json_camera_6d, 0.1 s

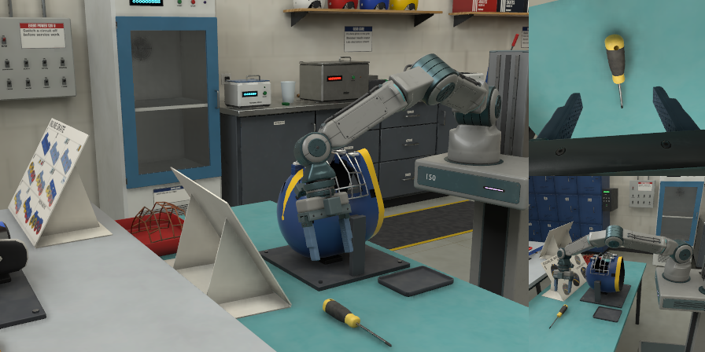R 146 162 1299, 18 98 -5, 85 -13 51, 80. Base. Camera 1331, -1 -98 -22
{"arm": {"position": [0.146, 0.162, 1.299], "rotation": [-0.495, 0.139, 0.857, 0.849, -0.131, 0.512], "gripper": 0.080}, "base": [0.000, 0.000, 0.000]}

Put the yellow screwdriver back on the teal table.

{"done": true}
